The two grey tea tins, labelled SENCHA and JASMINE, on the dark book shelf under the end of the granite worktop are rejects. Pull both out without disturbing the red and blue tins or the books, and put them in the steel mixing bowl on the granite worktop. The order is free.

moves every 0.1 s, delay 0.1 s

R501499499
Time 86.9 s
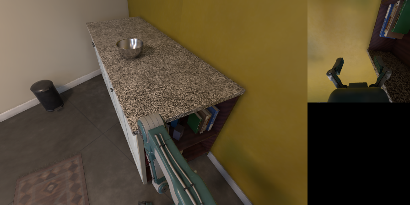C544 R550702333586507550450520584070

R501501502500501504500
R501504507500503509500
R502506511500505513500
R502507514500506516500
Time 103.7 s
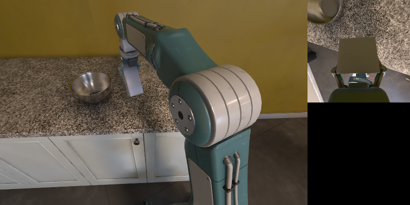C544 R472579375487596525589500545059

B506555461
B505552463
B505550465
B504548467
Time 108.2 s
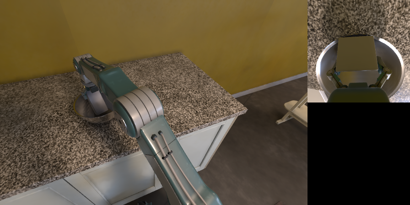C544 R422616381482596520576501564070

R510469492501500499500
R517466492500500498500
R531472491499500498500
R545482492499500497500
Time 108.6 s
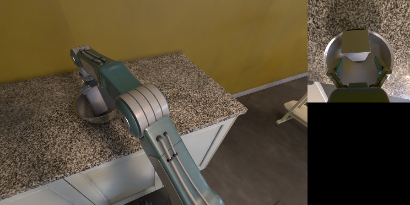C544 R426604379483596521576499564070

R551487491500500496500
R551490491500500496500
R552491490501500497500
R552492490501500498500
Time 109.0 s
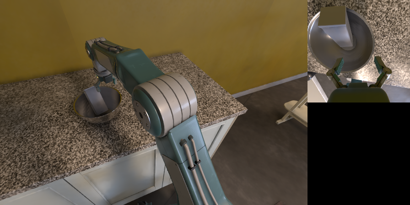C544 R447598376488597521576496564070

R552492490501500498500
R551493490501500498500
R552493489501500497500
R552494489502500497500
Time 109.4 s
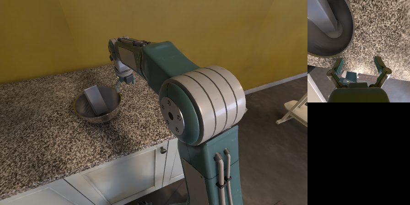C544 R469596372491597523576492564070

R552494489502500498500
R552493488502500498500
R552493488502501498500
R551494489502501498500
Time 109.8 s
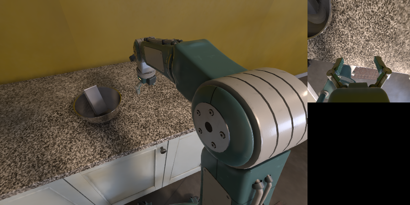C544 R491594368494596526576488564070

R551494489502500497500
R552494488502500497500
R552494488502501497500
R552494488503501497500
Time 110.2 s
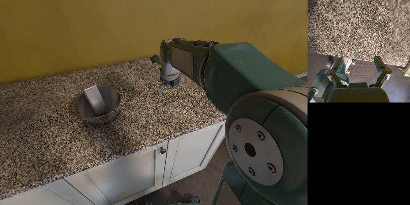C544 R513592364497596529576483563070

R550494488503501498500
R548495488502501498500
R543495489502501497500
R535495491502501497500
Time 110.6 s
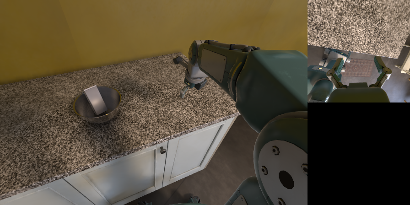C544 R535590359500595533576479561070

R520497494
hold
hold
hold
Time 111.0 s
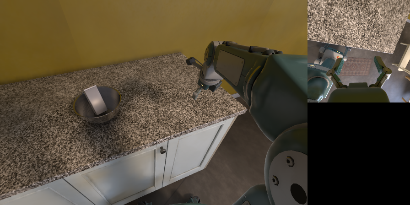C544 R544589357503594534576476560070

hold
B500497501
B499494504
B498489508
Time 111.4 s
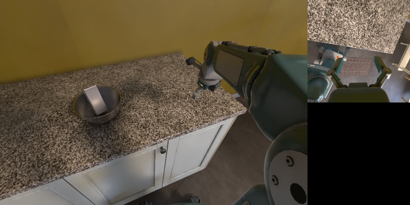C544 R544589357503594534576475560070

B498485511
B498481514
B497477517
B496473520
